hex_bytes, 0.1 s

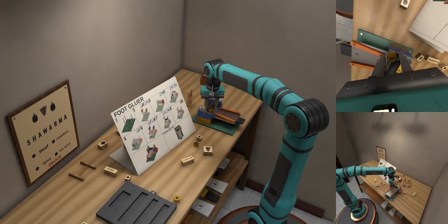R 234 997 1434, 1 100 0, -100 1 -5, 36. Base. Camera 1110, 1 58 81, 100 -2 0

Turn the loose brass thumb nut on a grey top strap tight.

8067FD8028028015BDAB5800800800
